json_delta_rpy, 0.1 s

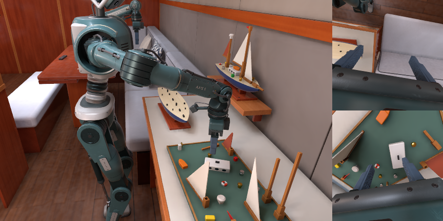R 457 -410 137, 0 0 -100, 29 96 0, 68. L 174 458 360, 1 -1 -100, 0 100 -1, 110. Base. Camera 203 -1104 629, 10 89 -44, 99 -10 2

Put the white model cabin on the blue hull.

{"right": {"position": {"x": 9.4, "y": 5.8, "z": -16.8}}}
